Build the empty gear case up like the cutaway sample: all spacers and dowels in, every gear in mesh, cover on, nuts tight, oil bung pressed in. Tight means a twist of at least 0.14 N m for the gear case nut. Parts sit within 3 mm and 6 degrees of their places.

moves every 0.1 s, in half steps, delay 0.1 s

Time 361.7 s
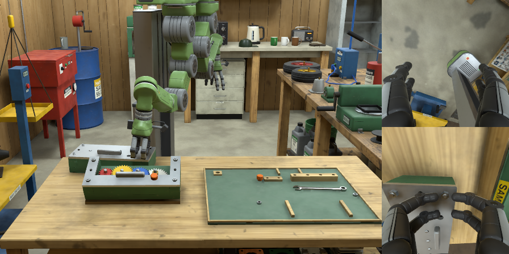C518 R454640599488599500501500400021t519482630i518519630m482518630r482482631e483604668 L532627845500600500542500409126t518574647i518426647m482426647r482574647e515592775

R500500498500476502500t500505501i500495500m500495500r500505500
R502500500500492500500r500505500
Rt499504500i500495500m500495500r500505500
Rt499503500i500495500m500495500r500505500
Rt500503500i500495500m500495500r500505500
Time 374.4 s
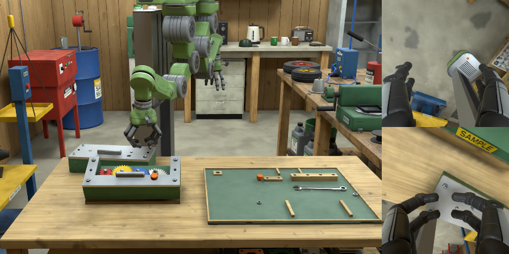C518 R457626604495599511409500459021t519482630i518519631m482518630r482482631e482585667 L532627845500600500542500409126t518574647i518426647m482426647r482574647e515592775

R500476500
hold
hold
hold
B501500500
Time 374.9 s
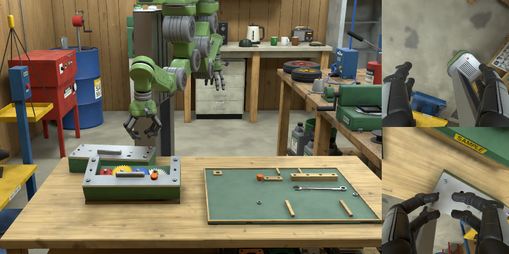C518 R457622604495599511409500459021t519482630i518519631m482518630r482482631e482582667 L532627845500600500542500409126t518574647i518426647m482426647r482574647e515592775

B508496500
B521488500
B533481500
B542476500
B546474501
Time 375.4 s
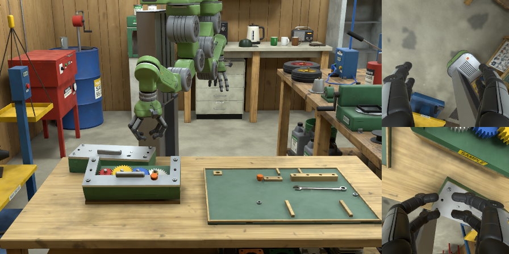C518 R467622594496599511409500459021t519482630i518519631m482518630r482482631e493582656 L542628835500600500542500409126t518574647i518426647m482426647r482574647e525591764

B543476501
B535481500
B522487500
B508495500
hold
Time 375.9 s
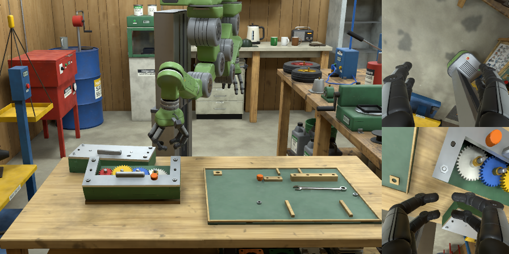C518 R481623579495599512409500459021t519482630i518519631m482518630r482482631e506581644 L556627820499600501542501409126t518574647i518426647m482426647r482574647e538592752

hold
hold
hold
hold
hold
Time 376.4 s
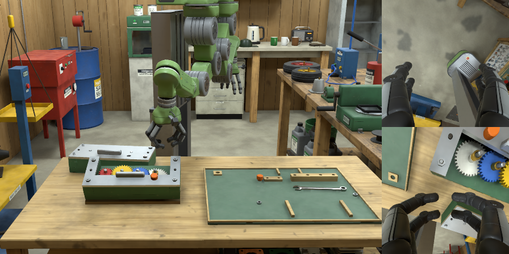C518 R480622581495599511409500459021t519482630i518519631m482518630r482482631e505582644 L555627822500600500542500409126t518574647i518426647m482426647r482574647e537592752

hold
hold
R500498502500496500500
R523496489500474500500
R547494474500448500500
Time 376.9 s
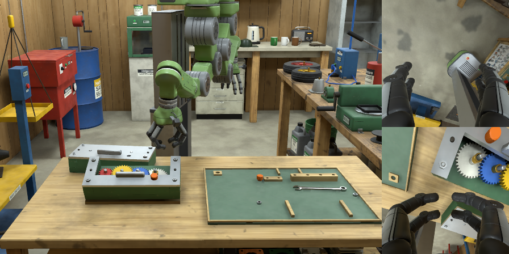C518 R482622579495599511413500452021t519482630i518519631m482518630r482482631e506581643 L555627822500600500542500409126t518574647i518426647m482426647r482574647e538592752

R562496463500430500500
R572500458500422500500
R574508459500418500500
R572514461500416498500
R570516460498416498500
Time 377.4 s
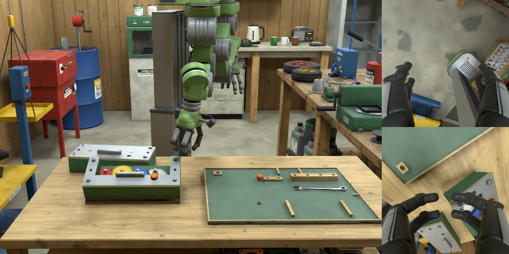C518 R500623568488599505468501405021t519482630i518519631m482518630r482482631e510582639 L555627821500600500542500409126t518574647i518426647m482426647r482574647e538592752

R572518460498418498500
R572522460500418498500
R572524459500416498500e518506482
R572524459498416498500e518502482
R570526460498418498500e518504480
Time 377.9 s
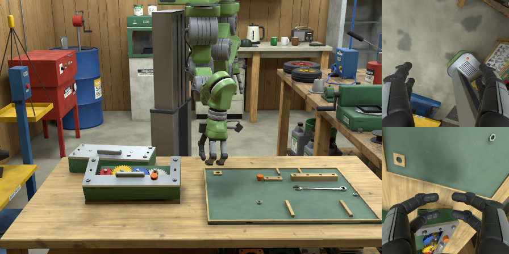C518 R518629557488599497538502408021t519482630i518519631m482518631r482482631e514584634 L555627821500600500542500409126t518574647i518426647m482426647r482574647e537591752

R570528460498418498500e519508476
R570528460498416496500e521510473 Le500498500
R570528460498416498500
R570530458498418498500
R570532458500418498500
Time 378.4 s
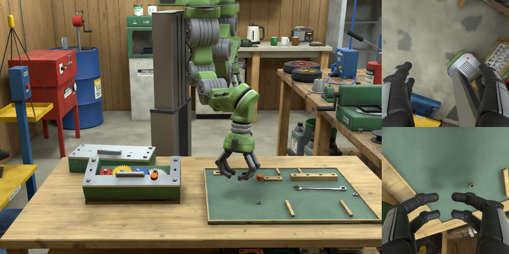C518 R538637545494599490593501463021t519482630i518519631m482518631r482482631e520585626 L555627821500600500542500409126t518574647i518426647m482426647r482574647e538591752

R566532460500418498500
R556526465498430496500
R543520475498448496500
R523510487498472498500
R504500498498490498500
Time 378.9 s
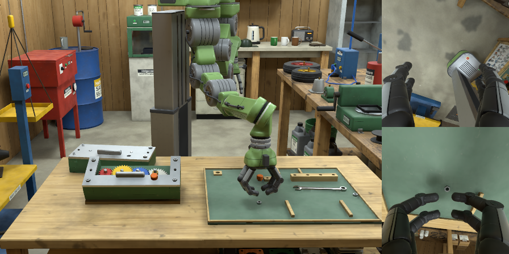C518 R554645536502599489597501525021t519482630i518519631m482518631r482482631e527583615 L555627821500600500542500409126t518574647i518426647m482426647r482574647e537591752

hold
R496498502
R498502500
R500516500500502500500
R502532500498504500500
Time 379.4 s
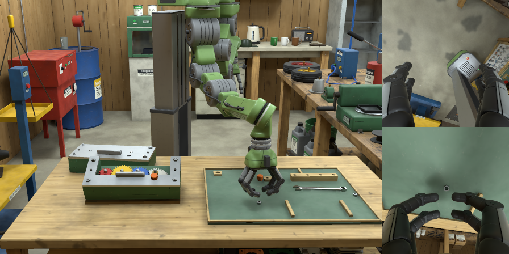C518 R554645535503599489597500526021t519482630i518519631m482518631r482482631e527584615 L555627821500600500542500409126t518574647i518426647m482426647r482574647e537591752

R502538500
R500532500t500503500i500497500m500497500r500503500
R498524502500500498500t500505500i500495500m500495500r500505500
R498516502i500495500m500495500r500505500
R498508502t500504500i500495500m500495500r500505500
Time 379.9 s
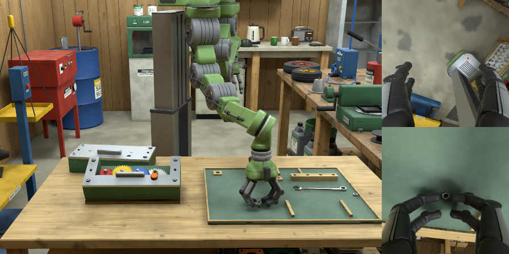C518 R555655535503599488597500524013t519486630i518515631m482514631r482486631e527587615 L555627821500600500542500409126t518574647i518426647m482426647r482574647e537591752

Ri500495500m500495500r500505500
Rt500498500i500500501m500495500r500505500
Ri500501500m500495500r500505500
Rm500495500r500505500
Rt500501500i500499500m500499500r500501500
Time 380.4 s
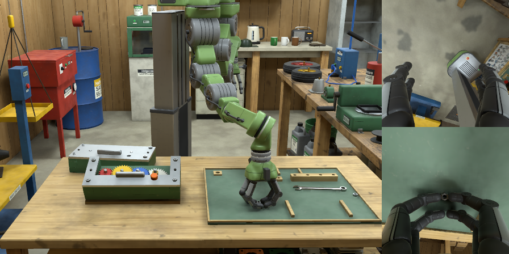C518 R555655535503599488597500524012t519485630i518513630m482507631r482493631e527587615 L555627821500600500542500409126t518574647i518426647m482426647r482574647e537591752

Rt500503500i500495499m500497498r500503498
R498498502t500505499i500492497m500494496r500506496
R498492502t500506498i500491496m500492495r500508495
R500484502t500505497m500493496
R500466500t500506497i500491496m500493496r500508496
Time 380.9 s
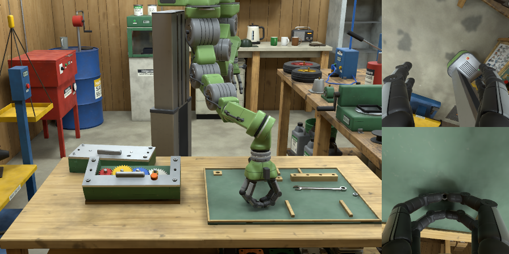C518 R555653535503599488597500524008t519487630i518511630m482506630r482494630e527587615 L555627821500600500542500409126t518574647i518426647m482426647r482574647e537591752

R498446500e500476500
R498428502
R498418502m500492496
R500416502
R500416502
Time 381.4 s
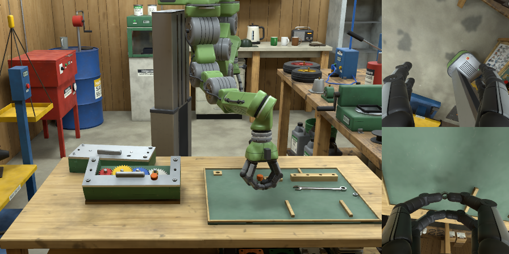C518 R554635535504599488597500524007t519488630i518511631m482506630r482494630e527580615 L555627821500600500542500409126t518574647i518426647m482426647r482574647e537591752

R500426502
R500440502
R498466502
R498488502
hold
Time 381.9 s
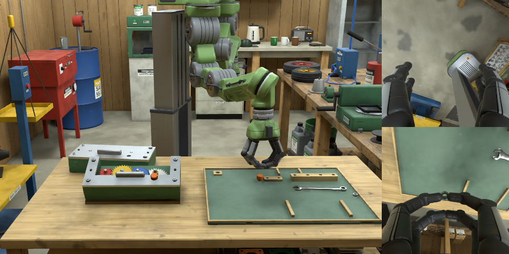C518 R555622535503599488597500524007t519488630i518511631m482506630r482494630e527574614 L555627821500600500542500409126t518574647i518426647m482426647r482574647e537591752

hold
hold
B494500496
B483500490
B470500483
B459500477
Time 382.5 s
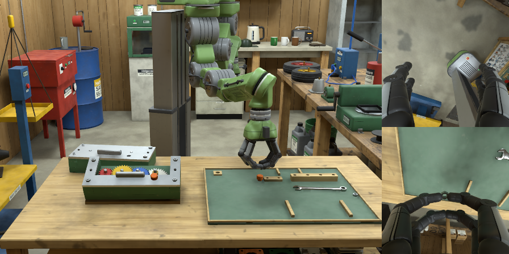C518 R550623535502599488597500523007t519488630i518511631m482506630r482494630e523574615 L555627821499600500540501408126t518574647i518426647m482426647r482574647e535591752

B450501471
B443501467
B439501465
B439501465
B441502465
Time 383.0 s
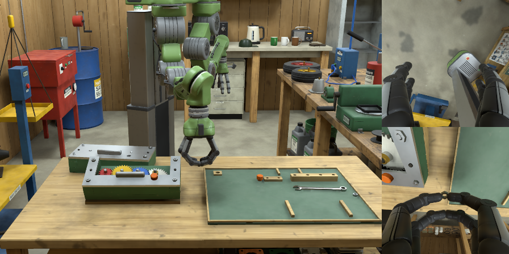C518 R496622542502599488599499510007t519488630i518511631m482506630r482494630e476574625 L536627825500600500529500404126t518574647i518426647m482426647r482574647e507591759

B445502467
B451501471
B459500477
B470500483
B482500490
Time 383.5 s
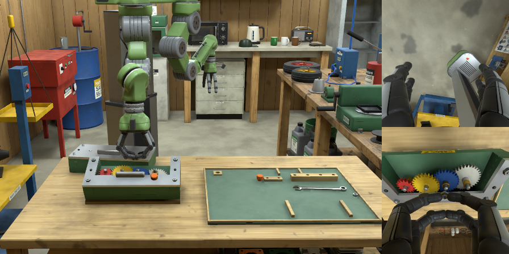C518 R452622553501599488600499500007t519488630i518511631m482506630r482494630e444574636 L523627830500600500518500402126t518574647i518426647m482426647r482574647e488591767

hold
hold
hold
hold
hold
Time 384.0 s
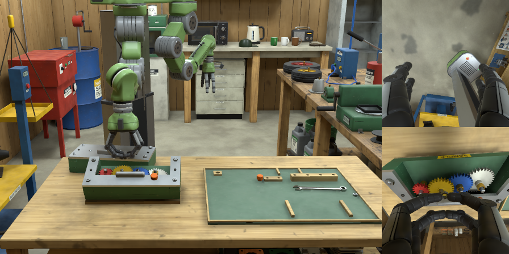C518 R449623553500599488600500499007t519488630i518511631m482506630r482494630e442574637 L523627830499600500517501401126t518574647i518426647m482426647r482574647e487591767

hold
E504500
E523498
E554494
E588490
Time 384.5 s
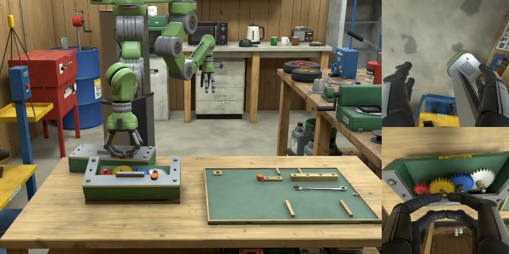C518 R448622554500599488600499498007t519488630i518511631m482506630r482494630e442574637 L522627830500600500517500401126t518574647i518426647m482426647r482574647e487591767

E611488
E618487
Rm500493496r500507496 E606489
Rm500494496r500506496 E578492
Ri500491494
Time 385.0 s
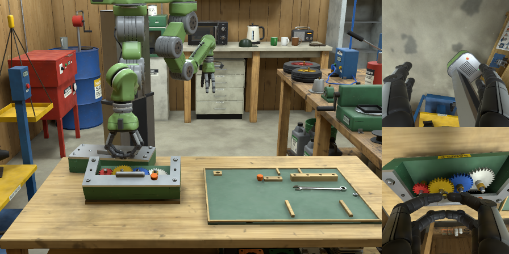C518 R448622554500599488600500499007t519488630i518511631m482506630r482494630e442574637 L522627830500600500517500401126t518574647i518426647m482426647r482574647e487591767

hold
hold
hold
Rm500495496
Rr500505496
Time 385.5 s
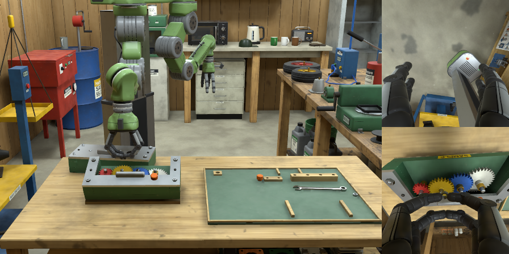C518 R448622554500599488600500499007t519488631i518511631m482506629r482495630e442574637 L522627830500600500517500401126t518574647i518426647m482426647r482574647e487591767

hold
R493496514500490500500
R478492537500468500500m500494497r500506497
R461488560500444500500
R447486581500426500500i500491495
R441488593500416500500m500493497e474510571
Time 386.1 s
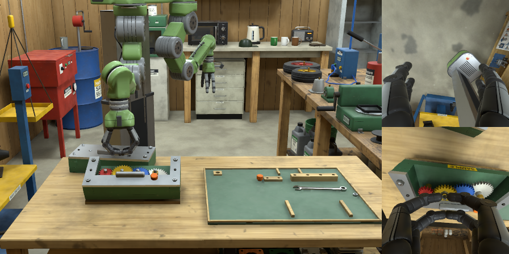C518 R443621563504599488596500529007t519488631i518511631m482506629r482494629e438575648 L522627830500600500517501401126t518574647i518426647m482426647r482574647e487591767

R438490595502412501500r500507496e476520566
R438496595502412501500m500494497e481520559
R441504591502412501500m500493496r500508496
R441512591504412501500
R441518591504412501500
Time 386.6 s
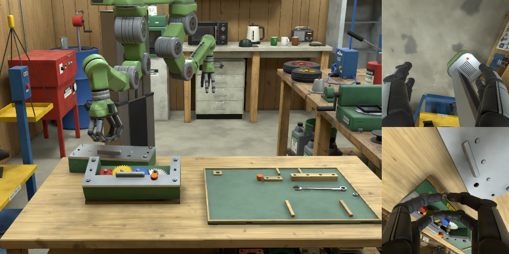C518 R428620586511599492551501586007t519488631i518511631m482506630r482494630e434579664 L522627830500600500517500401126t518574647i518426647m482426647r482574647e487591767

R441520591502412501500
R441522591502412501500
R443526592504412501500
R443528592504414501500
R442528590504414501500
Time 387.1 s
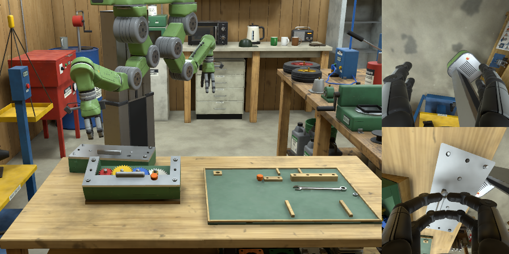C518 R412625611512599503471501596007t519488631i518511631m482506630r482494630e434583678 L522627830500600500517500401126t518574647i518426647m482426647r482574647e487591767

R443528588501414503500
R449526582502422501500
R459520566504438501500
R471514545501458503500
R486508521501480503500
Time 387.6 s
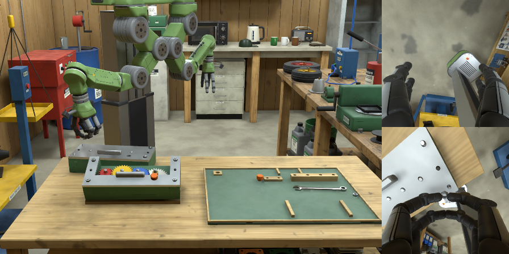C518 R398632635506599511413500549007t519488631i518511631m482506630r482494630e440584689 L522627830500600500517500401126t518574647i518426647m482426647r482574647e487591767

hold
hold
hold
hold
R497504490501498498500
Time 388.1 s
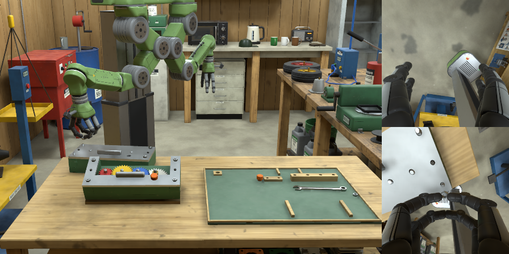C518 R397633636505599511411499545007t519488631i518511631m482506630r482494630e440584689 L522627830500600500517500401126t518574647i518426647m482426647r482574647e487591767

R496510482501496498500t500508495i500488493m500489494r500511494
R498512487500496500500r500511493
R499512496500496500500t500509495i500487492m500488493
R499510502498496499500
R499506502
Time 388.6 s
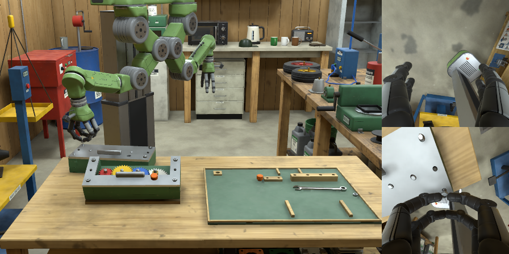C518 R396636634505599512409500542007t519488631i518511631m482506630r482495630e439585687 L522627830500600500517500401126t518574647i518426647m482426647r482574647e487591767

R500506500
R500508500
R500510500
R500508500500508500500
R505504498500546500500
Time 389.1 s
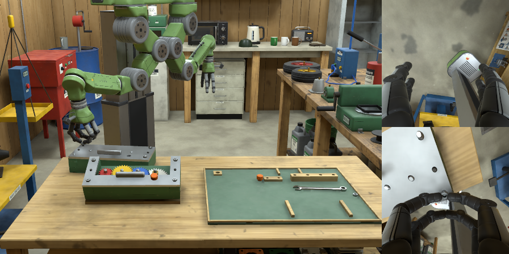C518 R396638634506599511409500542007t519488631i518511631m482506630r482495630e439586687 L522627830500600500517500401126t518574647i518426647m482426647r482574647e487591767

R511504493500588500500
R510504489500608500500
R509504486503612499500e500520500 Le500498500
R505504485503610499500
R502504484500610500500
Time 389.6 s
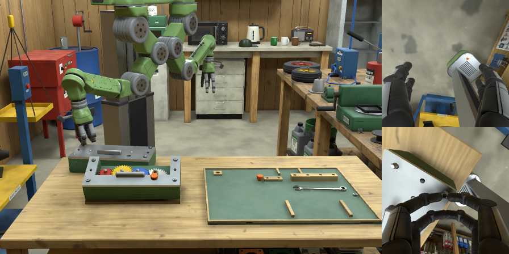C518 R399638631512599503472500596007t519488631i518511631m482506630r482495630e439592687 L522627831500600500517500401126t518574647i518426647m482426647r482574647e487591767

R497504484500612500500e504516506
R495504483501612498500
R490504486501610498500
R488504487498610499500
R484504490500612500500
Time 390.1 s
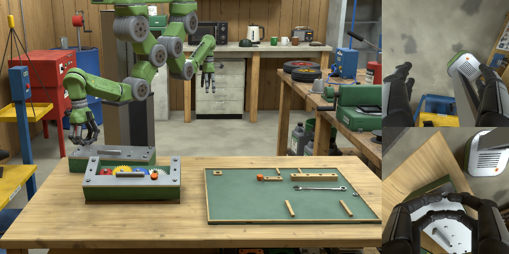C518 R398638626509599491569500573007t519488631i518511630m482506630r482495630e439600688 L522627831500600500517500401126t518574647i518426647m482426647r482574647e487591767

R484504492501612498500
R482504496500610500500
R481504499500610500500
R482504504498612499500
R483504506498612499500
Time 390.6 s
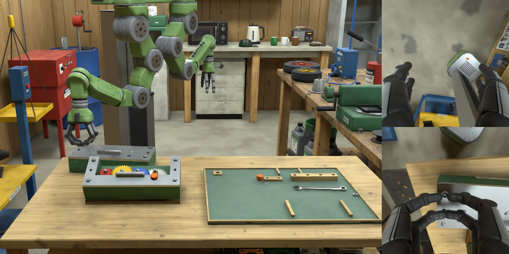C518 R394638625497599488597500477007t519488631i518511630m482506630r482495630e439607688 L522627830500600500517500401126t518574647i518426647m482426647r482574647e487591767

R484504509500610500500
R487504512501610498500e495502496
R489504513500610500500
R492504516500610500500
R496504518500612500500
